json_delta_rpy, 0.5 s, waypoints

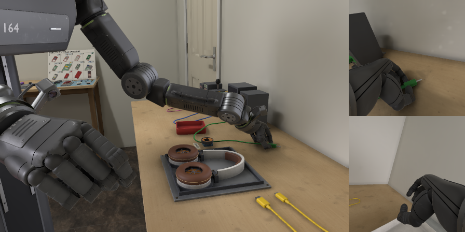R 478 -272 206, 62 24 -75, 76 -42 49, 10, tips 14 23 91, 15 56 91, 5 36 62, -8 34 56, -18 33 50. L 622 359 -2, 50 -10 -86, -19 -98 0, 1, tips 15 -28 90, 15 -47 92, 6 -37 55, -8 -33 50, -17 -33 45. Base. Camera 603 -460 343, -33 90 -29, 94 34 -4

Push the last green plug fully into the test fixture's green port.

{"right": {"position": {"x": 0.1, "y": 0.2, "z": 0.0}, "thumb": {"thumb_x": 0.0, "thumb_y": 0.0, "thumb_z": -0.1}, "index": {"index_x": -0.6, "index_y": -0.1, "index_z": 0.8}, "middle": {"middle_x": 0.0, "middle_y": 0.0, "middle_z": 0.1}, "ring": {"ring_x": 0.0, "ring_y": 0.1, "ring_z": 0.1}, "little": {"little_x": 0.2, "little_y": -0.1, "little_z": 0.0}}, "left": {"position": {"x": 0.2, "y": 0.4, "z": 21.2}, "rotation": {"roll": -0.1, "pitch": 0.0, "yaw": -0.1}, "grip": 0.00, "thumb": {"thumb_x": 0.1, "thumb_y": -4.1, "thumb_z": -2.1}, "index": {"index_x": 0.9, "index_y": 5.0, "index_z": -3.0}, "middle": {"middle_x": 0.0, "middle_y": -1.0, "middle_z": -1.6}, "ring": {"ring_x": -1.0, "ring_y": -1.0, "ring_z": -2.0}, "little": {"little_x": -0.1, "little_y": -1.0, "little_z": -1.5}}, "base": {"forward": -0.1, "left": 0.1, "turn_left": 0.0}}
